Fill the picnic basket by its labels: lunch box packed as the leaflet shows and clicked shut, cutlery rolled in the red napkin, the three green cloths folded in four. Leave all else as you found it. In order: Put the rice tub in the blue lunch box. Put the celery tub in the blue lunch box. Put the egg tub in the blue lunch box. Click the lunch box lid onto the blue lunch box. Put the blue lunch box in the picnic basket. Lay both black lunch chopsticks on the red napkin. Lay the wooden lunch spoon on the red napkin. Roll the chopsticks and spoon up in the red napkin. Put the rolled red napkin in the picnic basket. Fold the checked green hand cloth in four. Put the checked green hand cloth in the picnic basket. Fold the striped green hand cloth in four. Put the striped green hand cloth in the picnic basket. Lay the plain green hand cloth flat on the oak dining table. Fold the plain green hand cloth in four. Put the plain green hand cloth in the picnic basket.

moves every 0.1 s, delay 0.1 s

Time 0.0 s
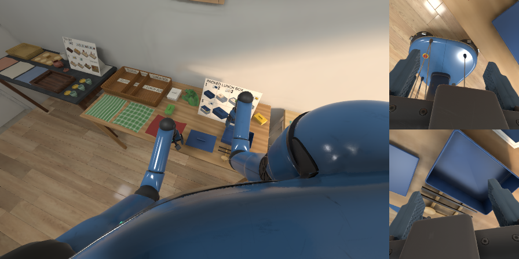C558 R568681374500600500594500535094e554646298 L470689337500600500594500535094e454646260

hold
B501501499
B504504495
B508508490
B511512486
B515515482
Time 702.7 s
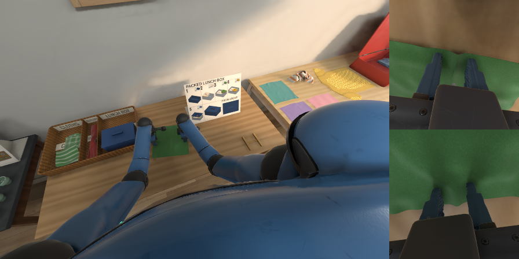C558 R485709360500600500488500599036e529646293 L432708353500600501488499599036e442640274

hold
hold
R500504500500500500504
R500504500500500500497 L500504500500500499493
hold
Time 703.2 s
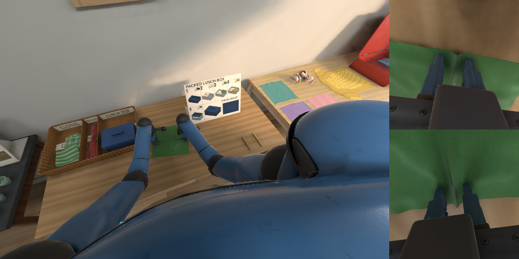C558 R485709359500600500488500599026e529646293 L432708352500600501488499599029e442640274

hold
hold
R500504501500500500492 L500504499499500500494
hold
L500504500500500500500
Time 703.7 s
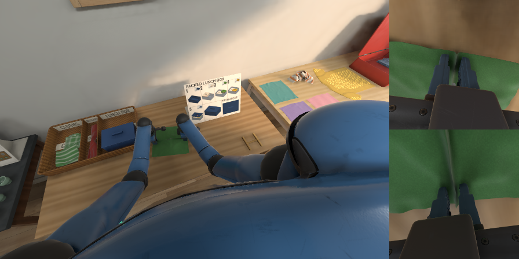C558 R485709359500600500488500599016e529646293 L432708352500600500488500599017e442640274

hold
R501504500500500500494 L500504499500500500493
hold
hold
R500504500499500500496 L500504500499500500497
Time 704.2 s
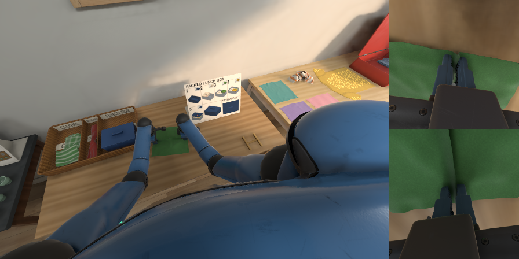C558 R485709359500600500488500599011e529646293 L432708352500600501488499599010e442640273

hold
R501504500500500500503
R501504500500500500495
hold
hold
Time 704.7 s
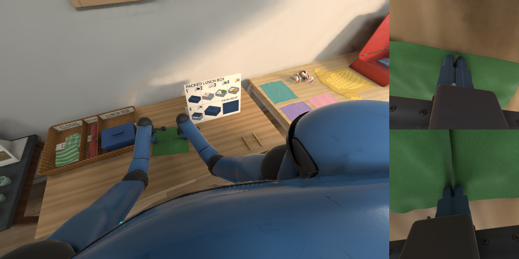C558 R485709360500600500488500599005e529646293 L432708353499600500488500599006e442640274

hold
hold
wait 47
R501497500 L500497499
R501490500500499500500 L500490499
R500485500 L500486500500499499495
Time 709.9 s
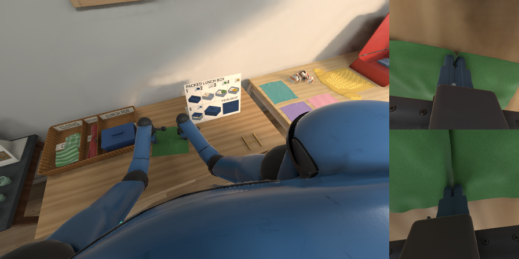C558 R485708359500600500488500599002e530646293 L433708352500600500488500599004e442640273

R500483499 L500484500
R500483499 L500483499
R500483500500499500500 L500483499501500500500
R500483501503499500500 L500484500503499501500
R500483501506499501500 L500483500506499501500
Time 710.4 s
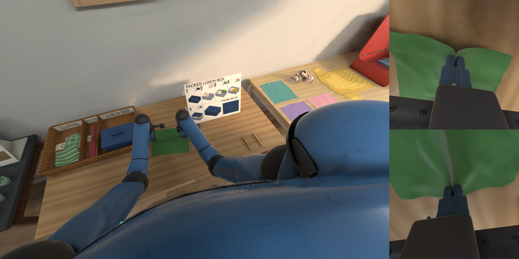C558 R485698359500600501487499599002e530646292 L432698352500600501487499599002e442641271

R500484501508499501500 L501483499508499501500
R500483501508499501500 L501483498508498501500
R499483501508498501500 L500483498508498501500
R500483501508498501500 L500483499508499502500
R500484502507499501500 L500484499507499502500
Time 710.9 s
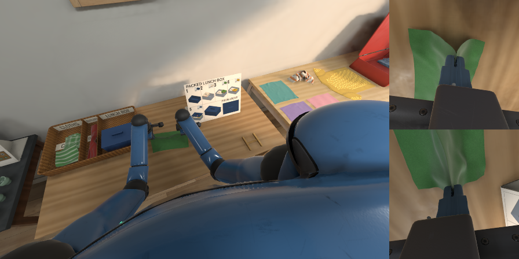C558 R485690360498599514485486598002e532648288 L433689351498599515484485598002e443644264

R499485503508499501500 L500485499507498501500
R499487504508497502500 L500487498508497501500
R499488505508495502500 L501489497509495502500
R498489506509494502500 L501489496509494503500
R498490506509493502500 L501490496509494503500
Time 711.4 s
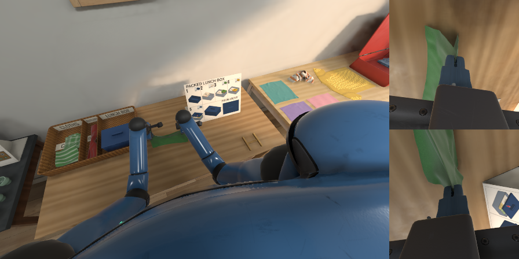C558 R485681362493595530479469593002e535650283 L433681350493595531479468592002e445648254

R498490507509493503500 L501491496509494502500
R498490507509494503500 L501490496509494502500
R498490506509494502500 L501490496508494502500
R498491506509495502500 L501491496508494502500
R499494504505497502500 L501494497505496502500
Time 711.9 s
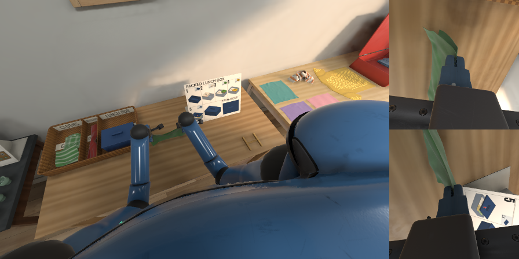C558 R483675366484588545470453583002e538651279 L433675348484588545470453583002e447651245

hold
hold
hold
hold
hold
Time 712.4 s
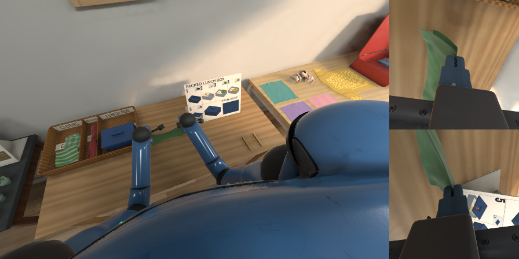C558 R483675366482587546470450581002e538651278 L434674347482587547469450581002e447651244

hold
hold
hold
hold
hold
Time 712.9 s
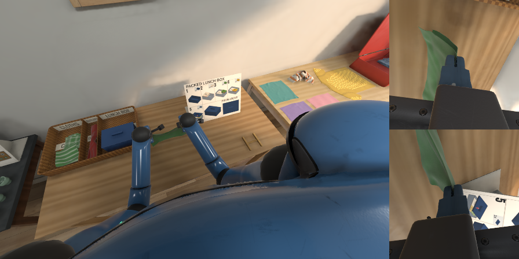C558 R483675366482587546470450581002e538651279 L434675347482587547469450581002e447651245

R501505498503500501500 L501505498503500501500
R501509497506500502500 L501510496506500502500
R502509495505500502500 L502509495505500502500
R503508493503500501500 L503507493503500501500
R503507493503500501500 L503507493502500501500
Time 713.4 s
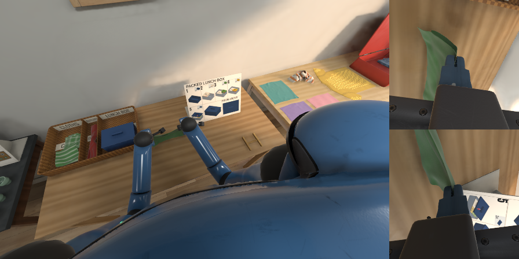C558 R484678365481583552471445578002e542652273 L434678346480583552470445578002e447652238

R502506493 L503506493502500501500
R503505492501500500500 L503505492502500500500
R504504491501499500500 L503504491502500500500
R504503490502499501500 L503503490
R503502489 L504503490501500501500
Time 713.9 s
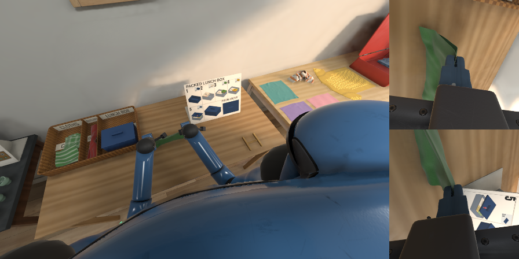C558 R486681361480582554471443576002e546652268 L436681341479581554471442576002e448652232

R504503489 L504503490
R504503490501500500500 L504503490501500500500
R504504490 L504503490501500500500
R503503491501500500500 L503503490
R502502494 L502502494501500500500
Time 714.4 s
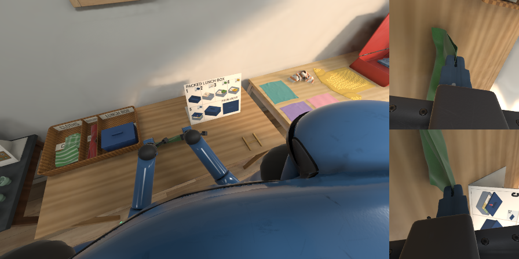C558 R488683355479580555471441575002e550652262 L438683336479580556471440575002e447653225

hold
hold
L500500500
hold
hold
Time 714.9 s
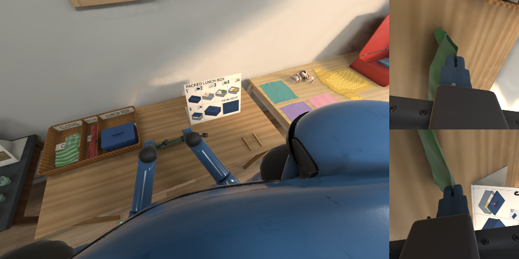C558 R488683353479580556471440575002e552652261 L438683334479580556471440574002e447652223

hold
hold
R501497497 L501497498
R502494495 L502494495
R503494494 L503495493
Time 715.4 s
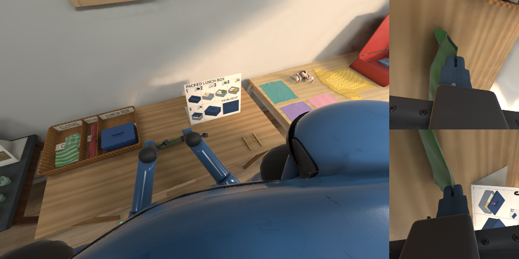C558 R489682353479580556471440575002e552652260 L439682334479580557471440574002e447652222

R503496493501500501500 L503497493
R502498493 L502498493501500501500
R502500494 L502498494
R502500494501500500500 L502499494
R502499494 L502500494501500500500
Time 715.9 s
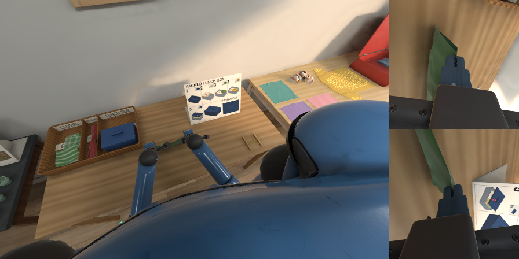C558 R490681350478579557472439574002e554652258 L440681330478579557472439574002e447652219

hold
hold
L500500500
hold
hold
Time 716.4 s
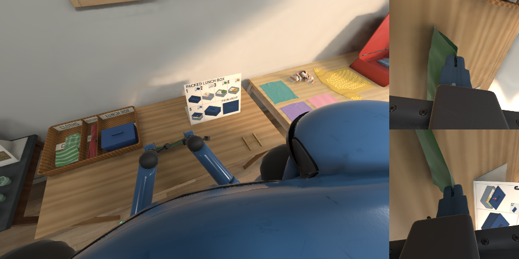C558 R490681348478579557472439574002e556652257 L441681329478579558472438573002e447652217

hold
R501502497 L501501497
R502504494 L502503494
R503503493 L503503493
R503501492 L503502493
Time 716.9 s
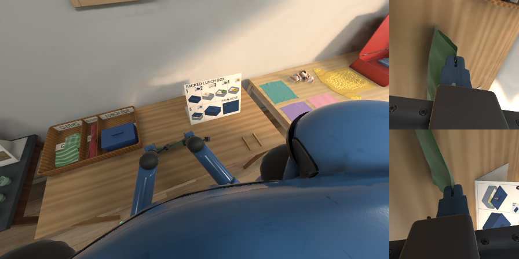C558 R491682346478579557472439574002e557652255 L441682327478579558472438573002e446652215

R503501491 L503501492
R503501492 L503501491
R503500492 L503501491
R503500491 L503500492
R503501491 L504500491
